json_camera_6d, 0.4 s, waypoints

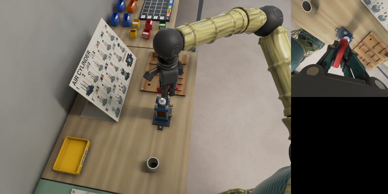R 82 -25 826, 8 56 82, -16 -81 57, 16. Base. Camera 921, -7 -56 -83
{"arm": {"position": [0.082, -0.025, 0.826], "rotation": [-0.983, 0.179, -0.029, -0.164, -0.808, 0.566], "gripper": 0.016}, "base": [0.000, 0.000, 0.000]}

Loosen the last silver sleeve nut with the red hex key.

{"arm": {"position": [0.081, -0.031, 0.818], "rotation": [-0.943, -0.234, 0.239, 0.327, -0.790, 0.518], "gripper": 0.000}, "base": [0.000, 0.000, 0.000]}
